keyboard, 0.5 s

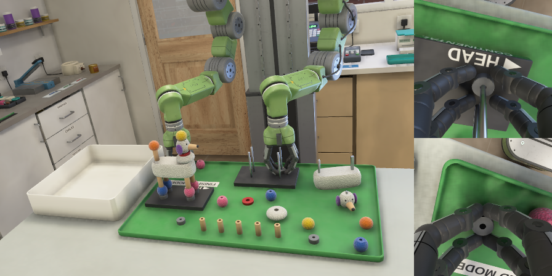R -180 625 1220, 0 100 0, 100 0 3, 0, tips 19 -6 147, 18 7 147, -18 5 147, -18 -7 147. L 146 609 1092, 0 100 0, 99 0 -14, 14, tips 19 15 147, 18 -15 146, -18 -15 147, -18 15 147. Base. Camera 647, -6 40 92, 99 15 0

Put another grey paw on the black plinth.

R> d4 r20 s13 l1 thumb 0 5 -3 index 0 -8 -5 middle 0 -8 -5 ring 0 8 -5 L> r31 w1
